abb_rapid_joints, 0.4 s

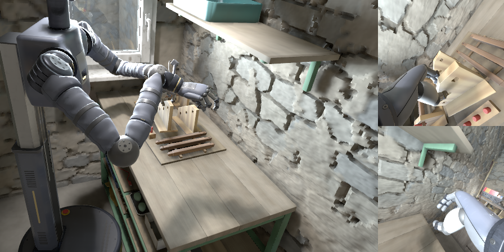R joints 54 34 -50 122 3 -97 80, 599 -160 407, 57 7 -82, 76 -44 48, 33, tips 15 23 124, 23 71 126, 6 71 125, -10 40 66, -21 39 60. L joints 28 44 -43 124 13 -103 55, 472 266 194, -7 25 -97, -97 -25 0, 13, tips 16 -33 124, 24 -61 126, 7 -61 125, -10 -43 56, -22 -42 51. Torso joints 819. Base. Camera 368 -1132 907, 14 85 -51, 99 -10 12
T_ROB_R: MoveAbsJ [54.4,34.1,-49.8,122.3,3.1,-97.0,80.2], vmax, fine, tool0;
T_ROB_R: g_MoveTo 33.4;
T_ROB_R: Set_thumb [15.2,22.7,124.3];
T_ROB_R: Set_index [23.3,71.0,125.7];
T_ROB_R: Set_middle [6.0,71.1,125.4];
T_ROB_R: Set_ring [-9.7,40.4,65.9];
T_ROB_R: Set_little [-20.8,39.0,60.0];
T_ROB_L: MoveAbsJ [28.1,44.2,-43.3,123.8,12.8,-102.7,54.8], vmax, fine, tool0;
T_ROB_L: g_MoveTo 13.3;
T_ROB_L: Set_thumb [15.7,-32.7,124.1];
T_ROB_L: Set_index [24.3,-60.7,125.7];
T_ROB_L: Set_middle [6.7,-61.3,124.8];
T_ROB_L: Set_ring [-10.0,-42.6,56.0];
T_ROB_L: Set_little [-21.8,-41.6,51.3];
Set_torso [819.1];
Set_base [0.0,0.0,0.0];

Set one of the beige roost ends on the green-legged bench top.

T_ROB_R: MoveAbsJ [54.3,34.2,-49.8,122.4,3.1,-97.0,80.3], vmax, fine, tool0;
T_ROB_R: g_MoveTo 33.3;
T_ROB_R: Set_thumb [14.7,22.7,124.6];
T_ROB_R: Set_index [23.3,71.2,125.7];
T_ROB_R: Set_middle [6.0,71.2,125.4];
T_ROB_R: Set_ring [-9.7,40.5,65.7];
T_ROB_R: Set_little [-20.6,39.0,60.1];
T_ROB_L: MoveAbsJ [31.7,44.6,-44.6,127.1,18.5,-96.8,43.4], vmax, fine, tool0;
T_ROB_L: g_MoveTo 0.2;
T_ROB_L: Set_thumb [17.2,-46.7,119.3];
T_ROB_L: Set_index [22.9,-52.4,123.1];
T_ROB_L: Set_middle [6.2,-55.4,123.1];
T_ROB_L: Set_ring [-10.5,-42.1,56.4];
T_ROB_L: Set_little [-21.1,-40.7,52.2];
